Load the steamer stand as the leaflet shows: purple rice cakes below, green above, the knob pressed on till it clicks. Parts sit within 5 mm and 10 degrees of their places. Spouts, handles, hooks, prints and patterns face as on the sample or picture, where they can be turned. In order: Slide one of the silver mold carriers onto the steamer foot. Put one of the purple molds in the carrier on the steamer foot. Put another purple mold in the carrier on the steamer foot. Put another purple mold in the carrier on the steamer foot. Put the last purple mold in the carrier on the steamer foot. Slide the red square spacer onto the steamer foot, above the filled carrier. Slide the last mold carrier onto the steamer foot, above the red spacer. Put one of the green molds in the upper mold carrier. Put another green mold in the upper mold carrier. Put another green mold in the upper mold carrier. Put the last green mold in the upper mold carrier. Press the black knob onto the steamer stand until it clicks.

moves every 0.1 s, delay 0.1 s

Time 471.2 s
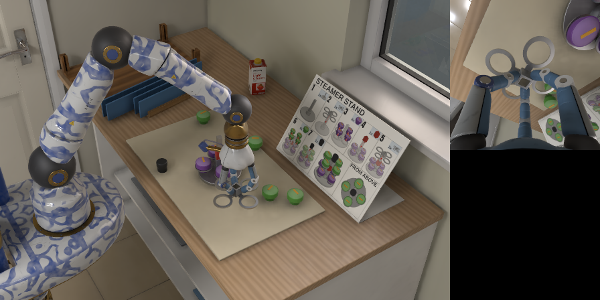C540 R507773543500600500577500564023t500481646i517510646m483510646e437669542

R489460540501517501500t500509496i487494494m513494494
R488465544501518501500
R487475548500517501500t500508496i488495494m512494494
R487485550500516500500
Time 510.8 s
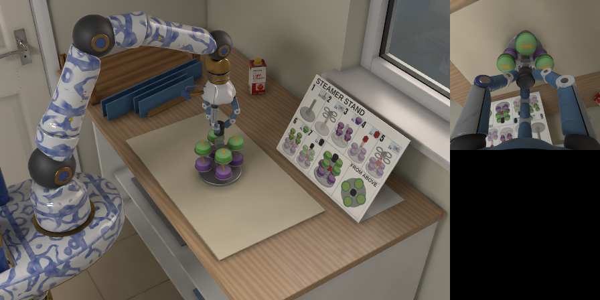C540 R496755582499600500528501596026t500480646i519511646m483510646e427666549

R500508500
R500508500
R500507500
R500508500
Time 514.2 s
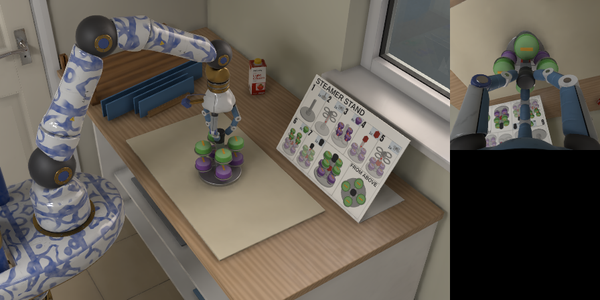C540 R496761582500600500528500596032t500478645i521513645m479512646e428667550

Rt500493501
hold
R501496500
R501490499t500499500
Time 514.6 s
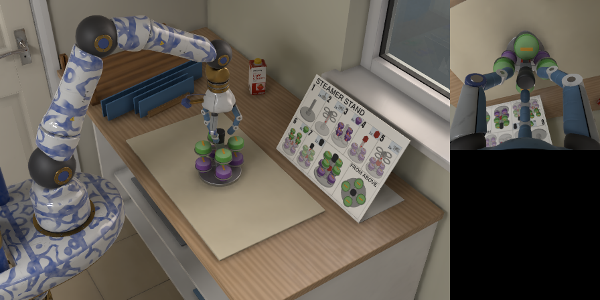C540 R496760582500600500528500596047t500469647i527516646m473516646e428667550

R502482493
R504474484
R507474472
R510484462
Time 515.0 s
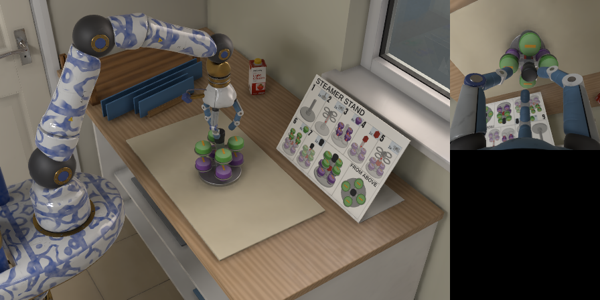C540 R497754579500600500528500596048t500468647i528516646m473516647e426665547

R512492457
R512496456
R511497460
R509498467
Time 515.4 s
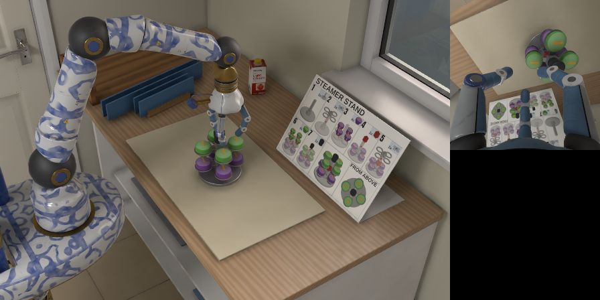C540 R502749560500600500528500596048t500468647i528516646m473516647e426663540

R507498476
R504499484
R502500491
hold
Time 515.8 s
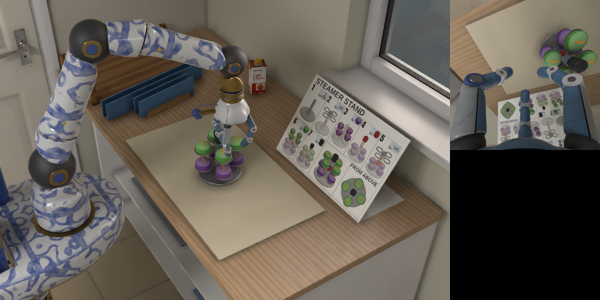C540 R505748552500600500528500596048t500468647i528516646m473516647e427663538

hold
hold
hold
hold
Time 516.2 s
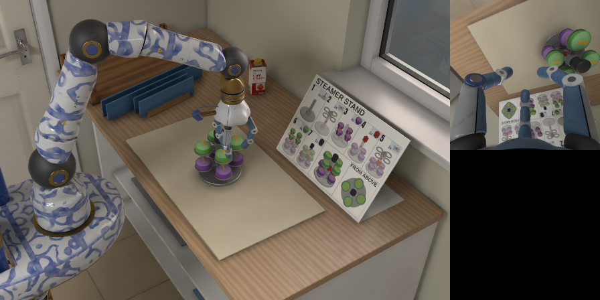C540 R505748551500600500528500596048t500468647i528516646m473516647e427663538

hold
hold
hold
hold
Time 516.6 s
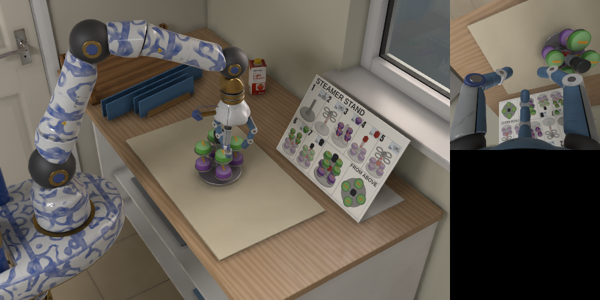C540 R505748551500600500528500596048t500468647i528516646m473516647e427663538

hold
hold
hold
hold
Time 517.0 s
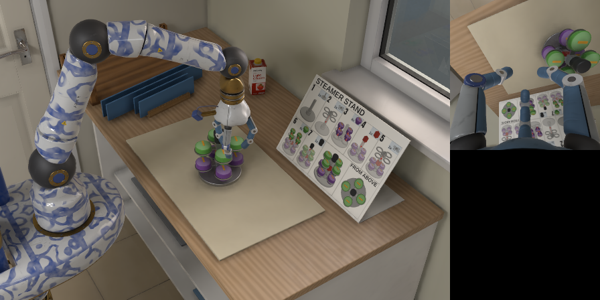C540 R505748551500600500528500596048t500468647i528516646m473516647e427663538

done
